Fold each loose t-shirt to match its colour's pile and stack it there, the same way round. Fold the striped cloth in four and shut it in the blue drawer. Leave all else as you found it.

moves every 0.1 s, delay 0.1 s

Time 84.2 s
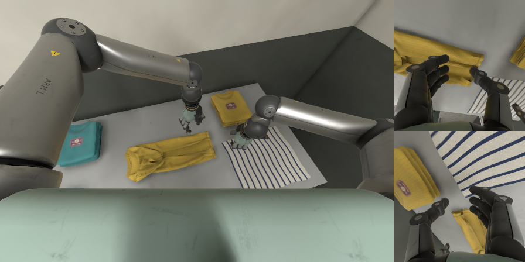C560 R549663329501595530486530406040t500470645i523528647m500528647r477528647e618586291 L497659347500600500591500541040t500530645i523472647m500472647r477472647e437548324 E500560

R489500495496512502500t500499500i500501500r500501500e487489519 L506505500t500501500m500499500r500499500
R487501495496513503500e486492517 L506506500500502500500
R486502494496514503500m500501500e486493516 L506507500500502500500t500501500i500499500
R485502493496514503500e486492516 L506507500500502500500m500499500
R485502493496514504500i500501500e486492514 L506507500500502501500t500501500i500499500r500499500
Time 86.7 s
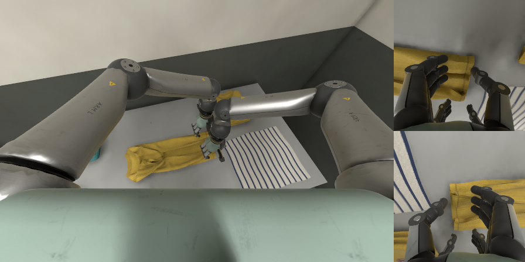C560 R519679318495600499404495473045t500468645i523530647m500531647r477531647e590579313 L511679349496600498596505526044t500532645i523470647m500470647r477470647e457568321 E500560

L499501499e501504499
L499499499501500500500e502502500
hold
hold
Le500505499
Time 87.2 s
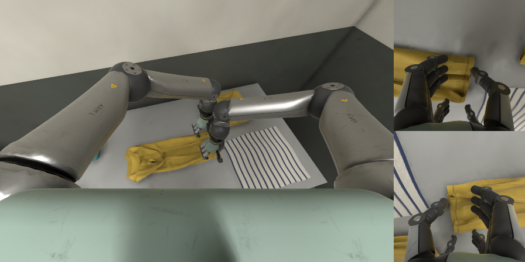C560 R519679317495600498404495474045t500468645i523530647m500531647r477531647e590579313 L511679349495600499596505526044t500532645i523470647m500470647r477470647e457569321 E500560

Le499510499
Le497512498
R499500500 L500501498
R500503500 L501504498500500501500
R501507500 L502506498
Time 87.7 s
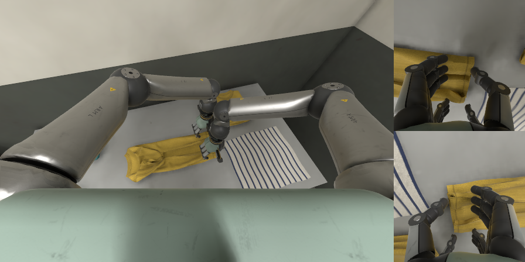C560 R519680318495600498404495474045t500468645i523530647m500531647r477531647e590580313 L511680349495600499596505526044t500532645i523470647m500470647r477470647e457573320 E500560

R502509501500501501500 L503508497500500501500
R502509501 L503508497
R502507500 L502507497500500501500e508511495
R501504500 L501505497e506511496
R500502500 L500502498
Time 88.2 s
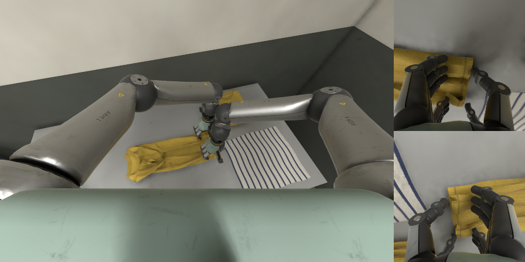C560 R520684318494600498403494475045t500468645i523530647m500531647r477531647e591582312 L512685348493600498596507526044t500532645i523470647m500470647r477470647e460577319 E500560

hold
L499499499
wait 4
R499501499 L499501499
R499502499 L499502499
R499502499 L499502499
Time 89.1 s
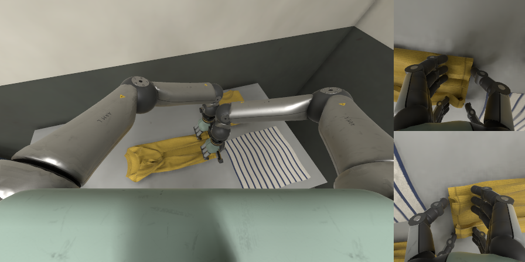C560 R520685319494600498403494475045t500468645i523530647m500531647r477531647e591582312 L513685348493600498596507526044t500532645i523470647m500470647r477470647e461578318 E500560

R499502499 L499502499
R499503499 L499503498
R499503499 L499503498
R499502498 L498502499
R499502498 L498503499t500501500
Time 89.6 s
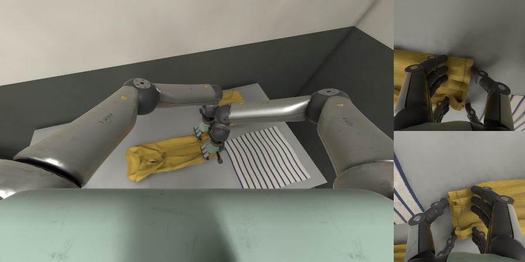C560 R520686319494600499403494475045t500468645i523530647m500531647r477530647e590583312 L513687348493600498596507526044t500532645i523470647m500470647r477470647e461579318 E500560

R500502499500500500500r500501500
R500502499 Lm500499500
Rm500501500
hold
R499503499t500499499 Lt500502500
L498502499r500499499
Lm500499500
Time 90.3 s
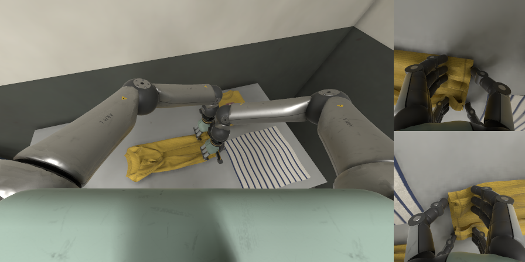C560 R520687319493600499404493475045t500467645i523530647m500530646r477530646e591583312 L512687348493600498596507526045t500532644i523470647m500470647r477470646e461579319 E500560

R500502499r500502501 Lr500499500
hold
Rm500502501 Lm500499500
Rt500502501i500498500m500498501r500499501 Lt500499501i500502500m500502500r500502501
R498502498t500504500i500497500m500498500r500498500 L497502498t500496500r500501500
R497502498t500512498i500493499m500494499r500494499 L496502498t500489498i500506499m500506499r500505499
R497502498t500521494i500489498m500489498r500489498 L495502498t500480495i500511498m500510498r500510498
